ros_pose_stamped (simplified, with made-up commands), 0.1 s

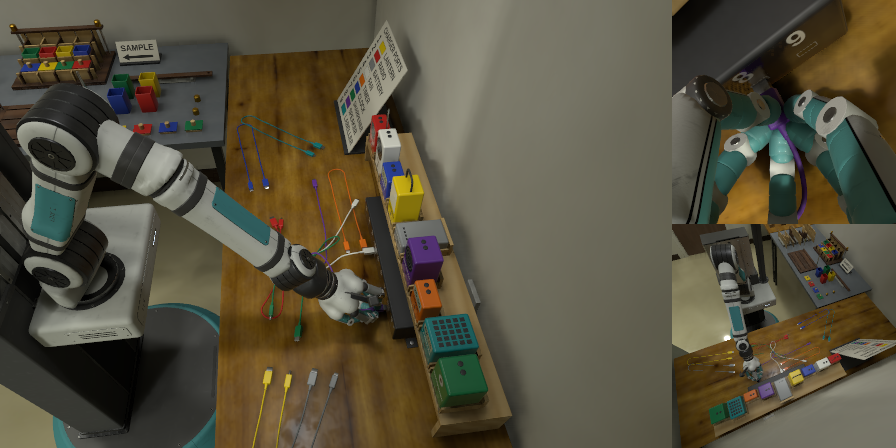R 653 -109 24, 63 0 -78, -78 0 -63, 6, tips 0 -18 143, 13 -4 149, 6 5 145, -6 6 145, -14 -5 149. Base. Camera 513 -563 906, 8 62 -78, 99 -12 1
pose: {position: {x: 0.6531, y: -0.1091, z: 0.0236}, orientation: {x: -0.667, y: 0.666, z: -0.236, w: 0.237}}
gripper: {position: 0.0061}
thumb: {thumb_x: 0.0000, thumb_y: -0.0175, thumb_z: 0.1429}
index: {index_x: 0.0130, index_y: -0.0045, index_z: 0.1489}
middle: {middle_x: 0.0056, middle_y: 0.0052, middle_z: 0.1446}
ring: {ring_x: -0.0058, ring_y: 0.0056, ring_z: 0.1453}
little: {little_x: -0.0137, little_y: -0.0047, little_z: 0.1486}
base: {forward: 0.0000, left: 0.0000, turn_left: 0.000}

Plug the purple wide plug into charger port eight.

pose: {position: {x: 0.6548, y: -0.1088, z: 0.0217}, orientation: {x: -0.667, y: 0.666, z: -0.235, w: 0.237}}
gripper: {position: 0.0000}
thumb: {thumb_x: 0.0000, thumb_y: -0.0172, thumb_z: 0.1429}
index: {index_x: -0.0049, index_y: 0.0014, index_z: 0.1381}
middle: {middle_x: -0.0013, middle_y: -0.0015, middle_z: 0.1388}
ring: {ring_x: 0.0015, ring_y: -0.0019, ring_z: 0.1395}
little: {little_x: 0.0028, little_y: 0.0009, little_z: 0.1394}
base: {forward: 0.0000, left: -0.0002, turn_left: 0.000}
